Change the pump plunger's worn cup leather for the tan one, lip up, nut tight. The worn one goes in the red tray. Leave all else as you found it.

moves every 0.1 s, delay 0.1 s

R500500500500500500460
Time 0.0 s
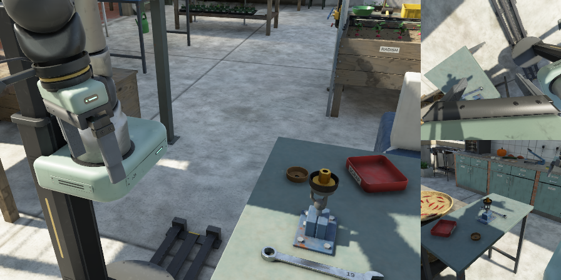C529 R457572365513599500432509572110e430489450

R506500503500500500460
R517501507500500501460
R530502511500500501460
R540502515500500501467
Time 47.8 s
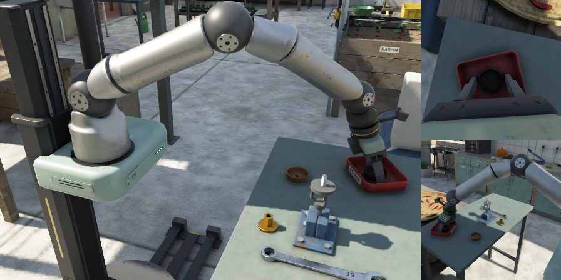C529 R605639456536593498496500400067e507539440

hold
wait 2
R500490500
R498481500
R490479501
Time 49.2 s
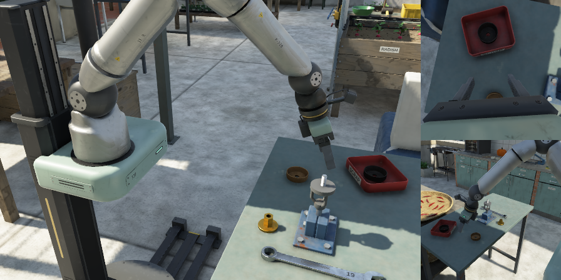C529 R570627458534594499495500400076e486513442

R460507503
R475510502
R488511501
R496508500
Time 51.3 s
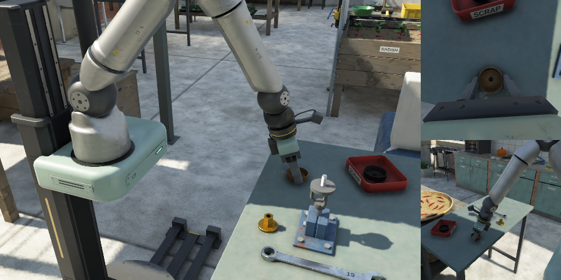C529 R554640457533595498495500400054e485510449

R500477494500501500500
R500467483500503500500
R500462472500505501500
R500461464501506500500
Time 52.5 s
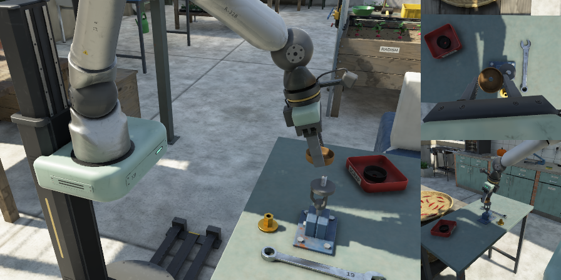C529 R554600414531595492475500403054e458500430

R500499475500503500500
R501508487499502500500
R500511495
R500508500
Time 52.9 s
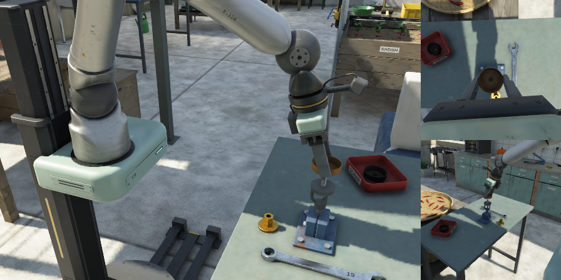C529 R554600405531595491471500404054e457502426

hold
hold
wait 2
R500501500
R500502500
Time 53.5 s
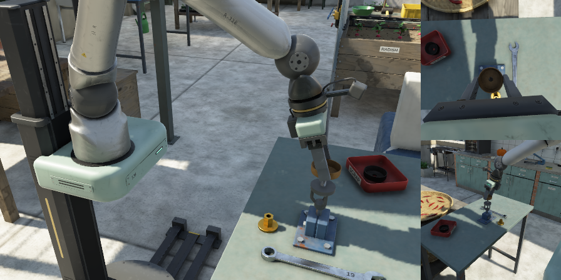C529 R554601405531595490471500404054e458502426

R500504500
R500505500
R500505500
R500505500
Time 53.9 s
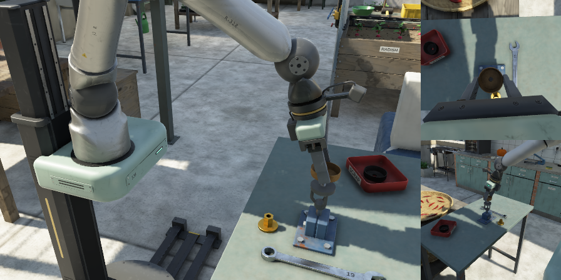C529 R554603405531595490471500404054e459503425

R500505500
R500506500
R500505500
R500505500
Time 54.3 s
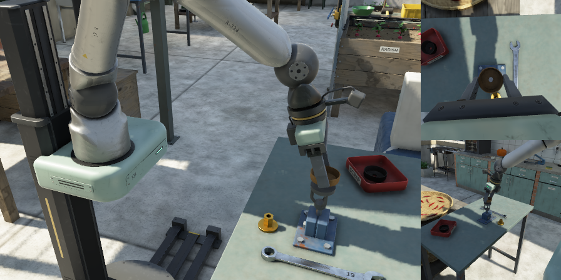C529 R554606405531595490471500404054e460504425

R500505500
R500505500
R500505500
R500505500
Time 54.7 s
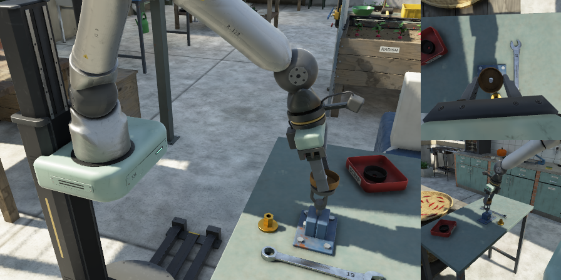C529 R554608405531595490471500404054e461504424

R500505500
R500504500
hold
R500500500
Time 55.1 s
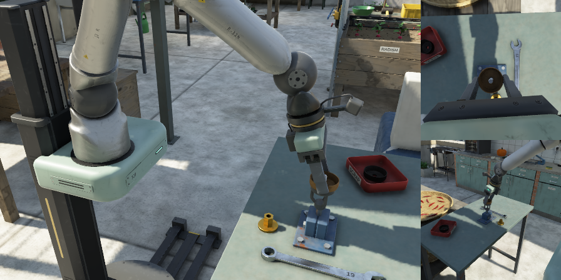C529 R554609405531594490471500404054e461505424

hold
hold
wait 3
R500500500500500500518
hold
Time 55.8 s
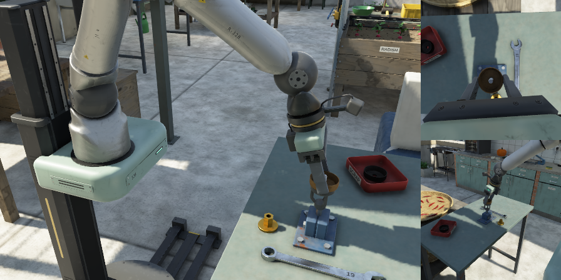C529 R554609405531595490471500404054e461505424

hold
hold
R500498500
R500488500
R499480500500499500500
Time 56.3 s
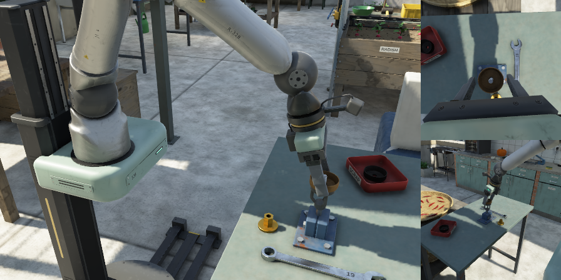C529 R554609405531595490471500404072e461504424

R497480501501495501500
R494486502501490502466
R489493503501485503500
R486499504500482504500
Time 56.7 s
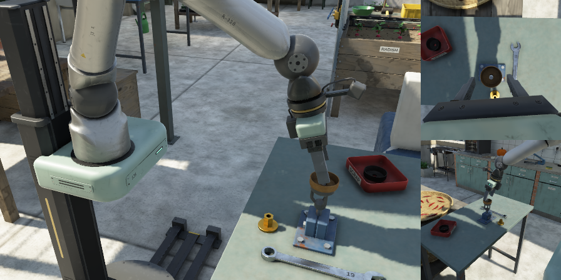C529 R553601405530595494479500402065e457503424

R484504504500482504500
R484506504500482504500
R484506504500482504500
R485506504500482504500
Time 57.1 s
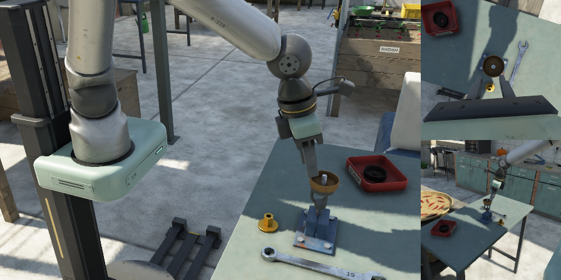C529 R546602407525597501506500400038e452503420

R485507504500482504500
R485509503499482503500
R486509503499483503500e494505488
R486510503499483504500
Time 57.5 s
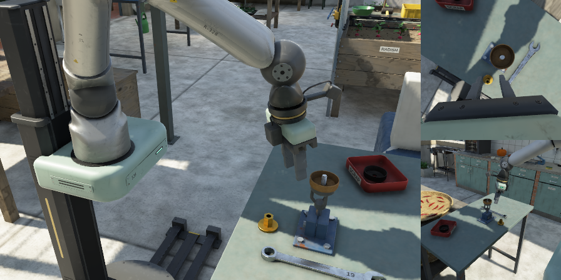C529 R540605408519598507533500406038e450505416

R488512502498482504500
R489512502498482503500
R490513502498482503500
R491514501498482503500
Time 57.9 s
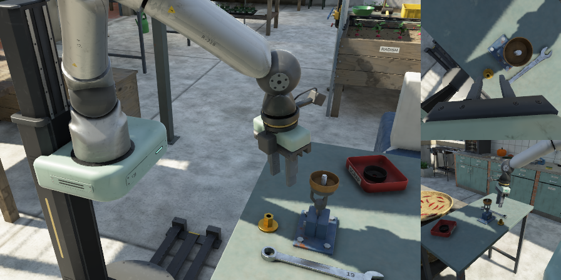C529 R534610410512599508557500418038e449507412

R493515501498482503500
R493515501497482502500
R494515501497482502500
R495515500497483502500
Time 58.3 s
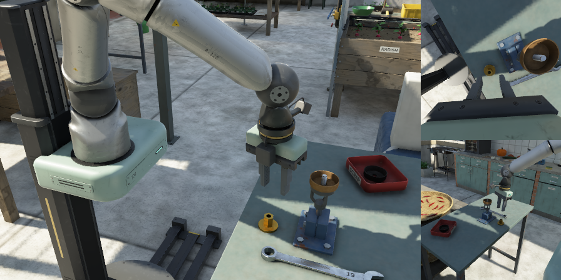C529 R531616410506600507578500437038e450510408

R497516499497483502500
R497516500497482502500
R498515500497483501500e506510492
R499514499497485501500
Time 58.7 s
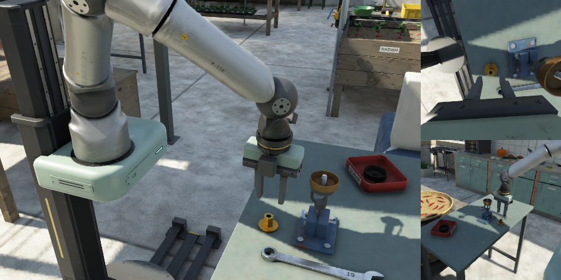C529 R529623410501600504592500461038e453514405

R500511499497489501500
R500509500498494500500
R500505500500497500500
R500501500500499500500
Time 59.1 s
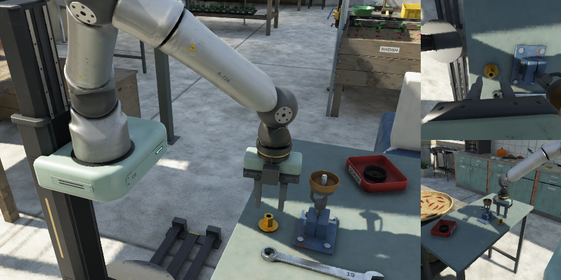C529 R529628410500600500597500477038e456517403

hold
hold
R500510500500501500500
R500519500500502500500
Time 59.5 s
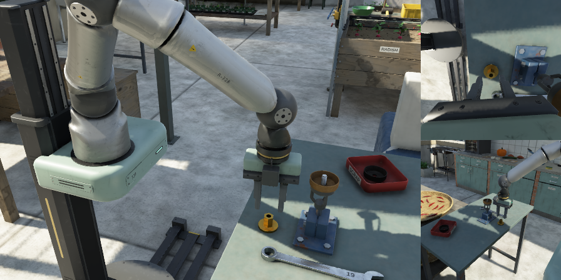C529 R529629410500600500597500478038e456517403

R501520500
R500516500500501500500
R500509500
R500503500
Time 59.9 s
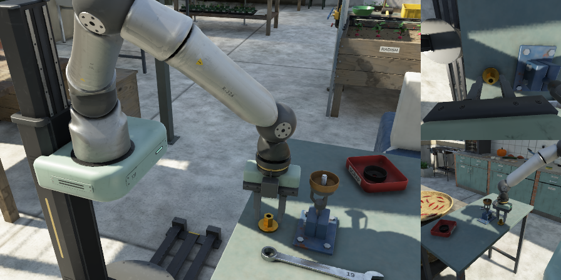C529 R529636410500600500597500476038e459520401

hold
R500500500500500500462
hold
hold
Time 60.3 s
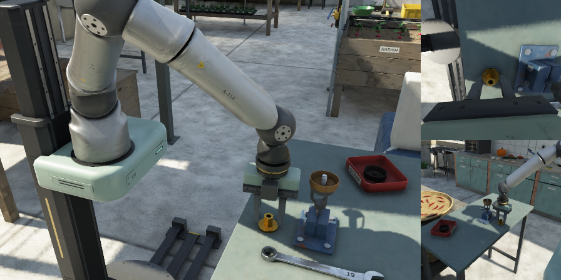C529 R529637410500600500597500475031e460521401

hold
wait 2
R500492500500498500500
R500483500500495500500
R500474500500490500500
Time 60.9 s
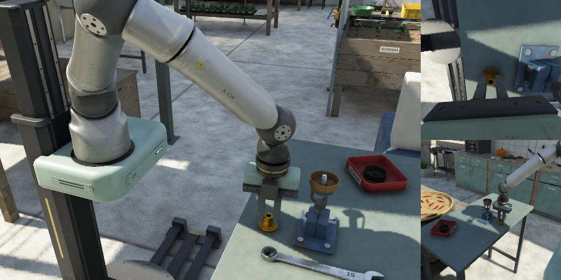C529 R529636410500600500597500477019e459520401

R501469499500485500500e484493500
R502467499500483500500
R503467499500482500500
R504466500500482500500
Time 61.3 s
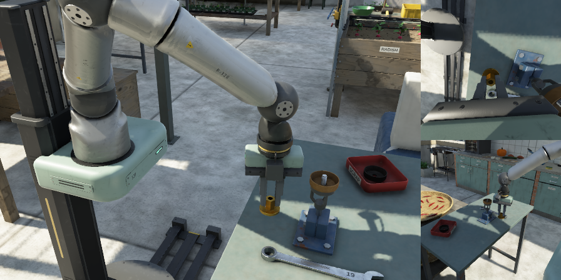C529 R529623409500600500600500497019e453517402

R505466499501482500500
R507467498500482500500
R510469498500482500500
R514470498500483500500
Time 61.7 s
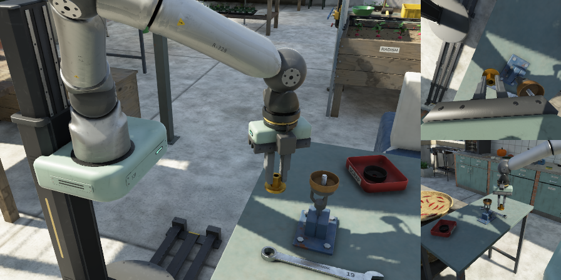C529 R531608409500600500597500524019e448514403

R518472496500483500500
R523479496500482500500e514512492
R528486495500482500500
R531492493500483500500
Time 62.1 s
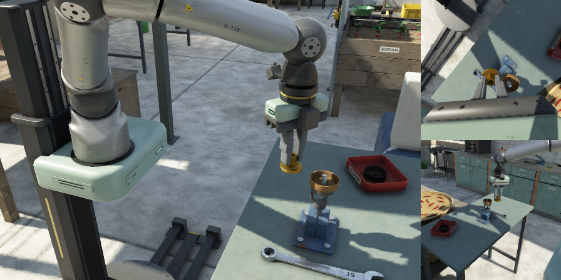C529 R539597408500600500587500550019e452516402

R530496494500484500500
R524502495500486500500
R517507497500489500500
R509510498499493500500
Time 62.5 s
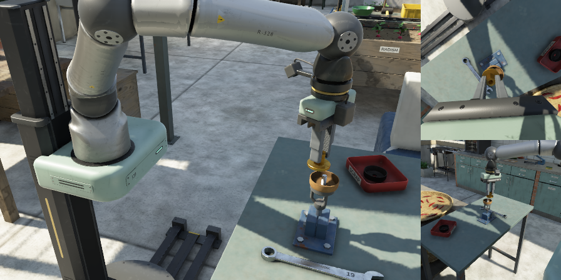C529 R552595405500600500572500569019e462524399

R503510499
R500506500500499499500
hold
hold
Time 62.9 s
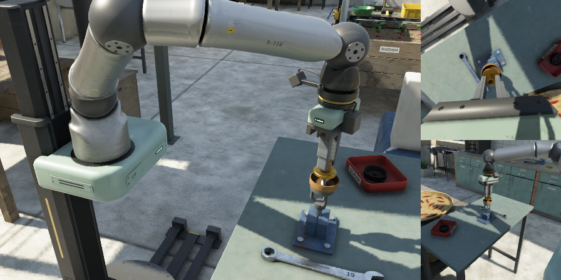C529 R554599405500600500567500574019e465527399

hold
R500500500
R500501500
R500503500
R500504501
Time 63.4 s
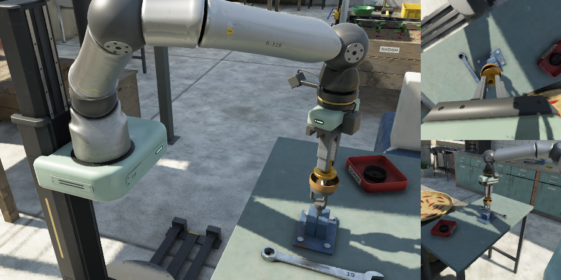C529 R554599405500600500567500574019e465527398

R500505501
R500505500
R500505500
R500504500
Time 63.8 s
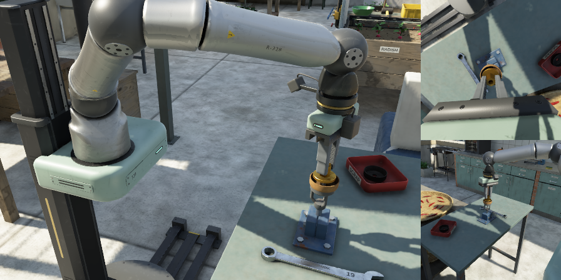C529 R554601405500600500567500574019e465527398

R500504500
R500505500
R500505500
R500504500
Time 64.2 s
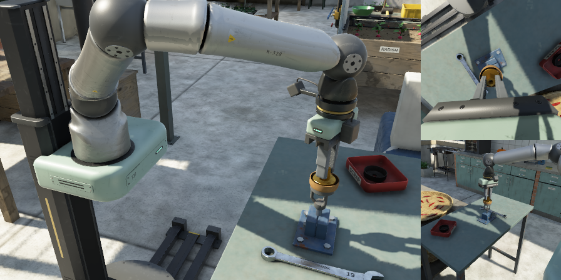C529 R554604405500600500567500574019e465528398

R500504501
hold
R500500500
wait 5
R500500501500523500500
R500501501500546500500
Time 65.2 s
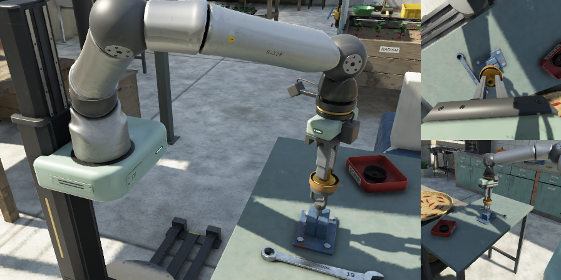C529 R554604405500600500567500574019e465528398

R500501501500553500500
R500501501500554500500e503488513
R500501501500554500500
R500501501501554500500
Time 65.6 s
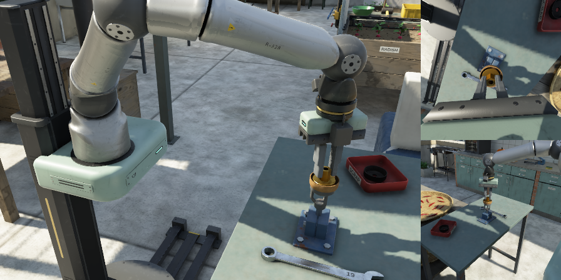C529 R554604405500600500600500509019e466522403

R500501501500553500500
R500501501500553500500
R500501501500554500500e504492513
R500501501501554500500
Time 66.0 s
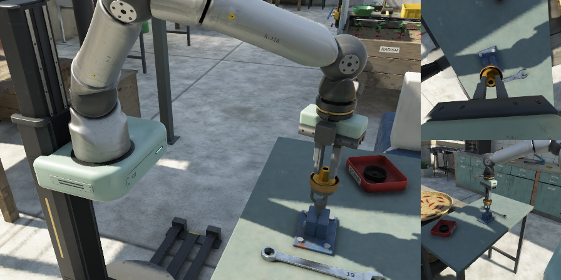C529 R554604405500600500575500434019e468517411

R500501501501554500500
R500501501500554500500
R500501501500554500500
R500501501500554500500e505495512
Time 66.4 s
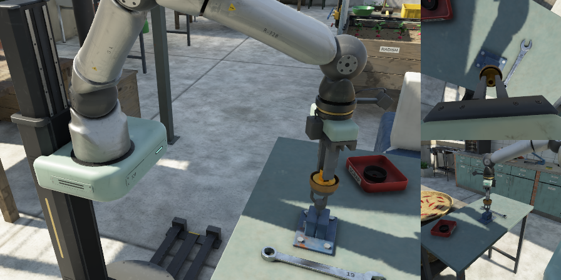C529 R554604405500600500502500400019e470513417

R500501501500553500500
R500501501501553500500
R500501501501554500500
R500501501500554500500
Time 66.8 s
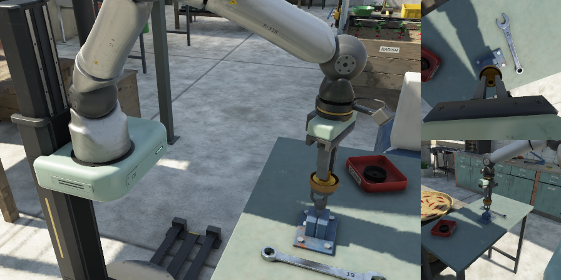C529 R554604405500600500429500430019e472511423

R500501501500553500500
R500501501500554500500
R500501501500554500500e505498510
R500501501500553500500
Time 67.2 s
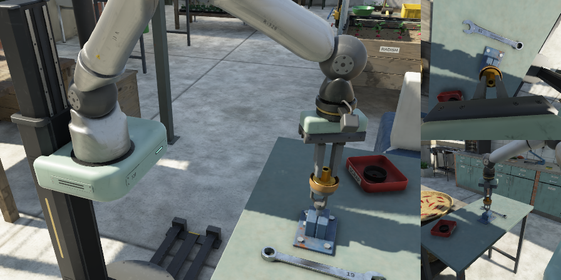C529 R554604405500600500400500505019e475509430

R500501501500554500500
R500501501500551500500
R500501501500537500500
R500501501500523500510
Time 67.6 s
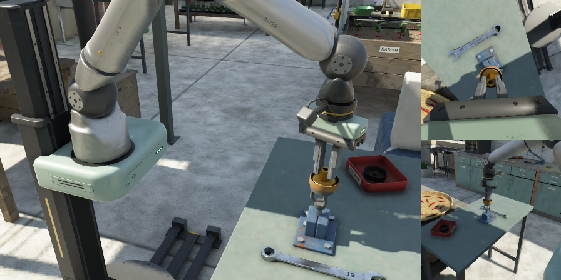C529 R554604405500600500433500575019e477508435

R500501501500511500500
hold
hold
R500500500500496500500
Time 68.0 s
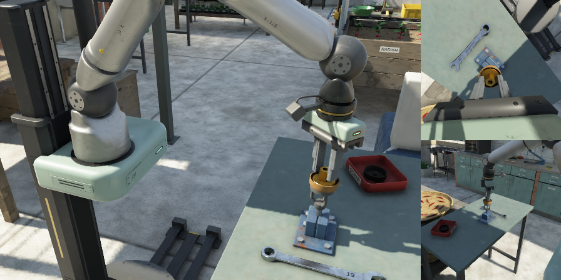C529 R554604405500600500451500587029e478508436

R500500500500476500500
R500499500500456500500e494501487
R500499499500447500500
R500500499500445500500
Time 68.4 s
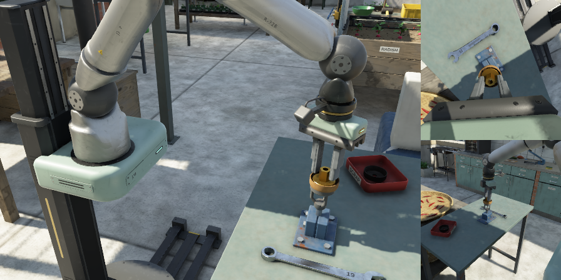C529 R554604405500600500424500565029e477508434

R500501500500445500500
R500500500500445500500
R500500500500446500500
R500500500500446500500e494505483
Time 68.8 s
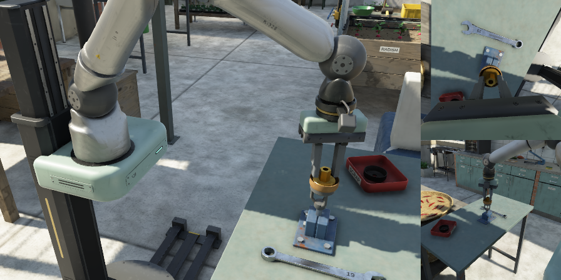C529 R554604405500600500401500487029e474509428

R500500500500445501500
R500500500500445501500
R501500501500445500500
R499500500501445500500
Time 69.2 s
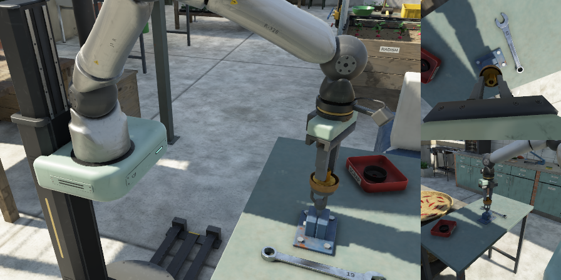C529 R554604405500600500442500418029e472511422

R499501499501446500500e494508483
R500500500500446500500
R500500500500445500500
R501500500500445500500e495510483
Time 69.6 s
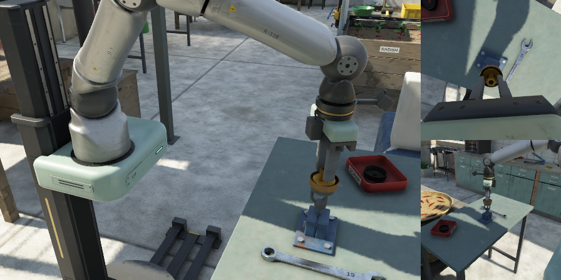C529 R554604405500600500522500402029e470514415

R500500500500446500500
R500500500500446500500
R500500500500445500500
R500501500500445500500e495513483
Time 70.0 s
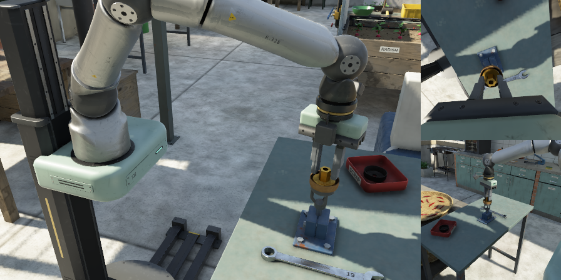C529 R554604405500600500587500450029e468519408

R500500500500445500500
R500500500500445500500
R500500500500446500500
R500500500500447500500e497515485
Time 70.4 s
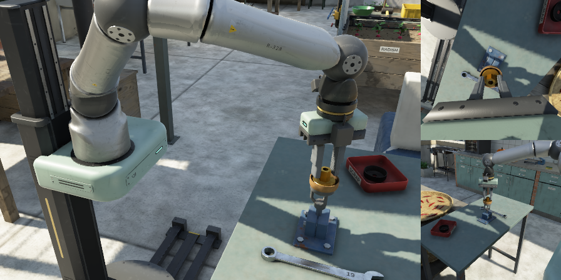C529 R554604405500600500595500531029e466524402

R500500500500456500500
R500501500500467500500
R500501501500482500500
hold
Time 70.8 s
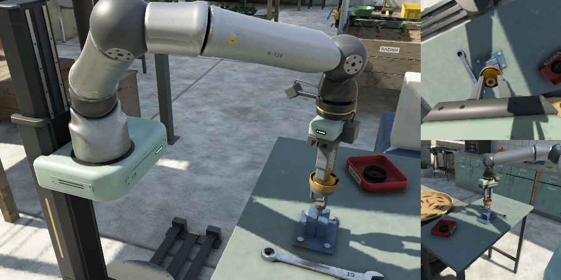C529 R554604405500600499555501584029e466529397

hold
R500500500500500500471
hold
hold
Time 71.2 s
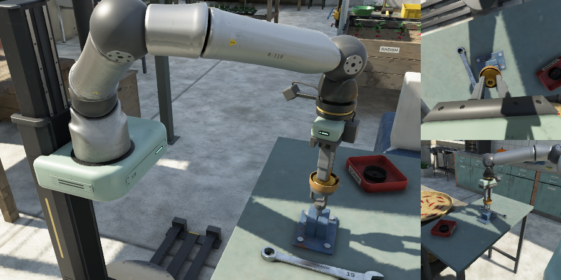C529 R554604405500600499551501586019e466530396

hold
hold
hold
R501500501501523500500
R501500501500547500500
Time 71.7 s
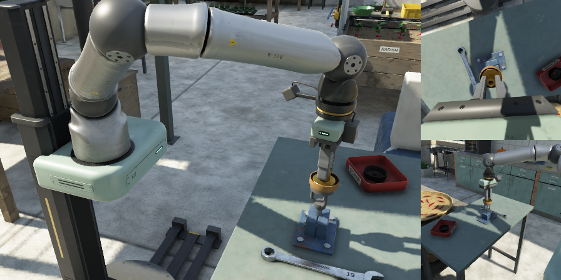C529 R554604405500600500554500584019e465530396

R501500501500555500500e502487513
R501500500500555500500
R500500500500555500500
R500500500500555500500e503487514
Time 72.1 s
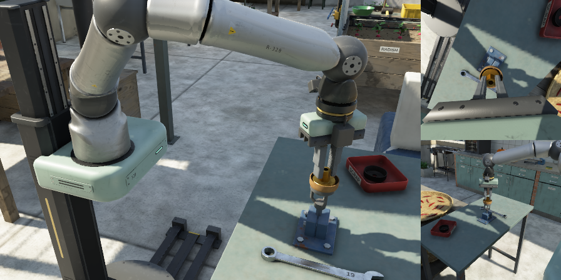C529 R554604405500600500599500517019e466524402

R500500500500554500500
R500500500500554500500
R500500500500555500500e504490515
R500500501500555501500
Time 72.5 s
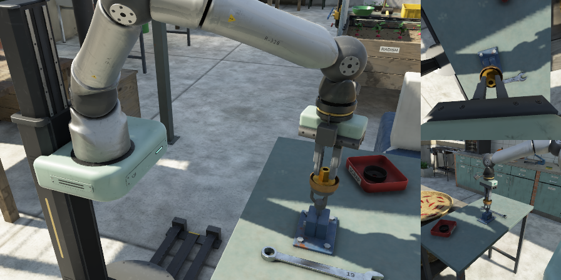C529 R554604405500600500579500439019e468518409

R500500501500555501500
R500500501500555500500
R499500501500555500500e504492513
R499500501500554501500
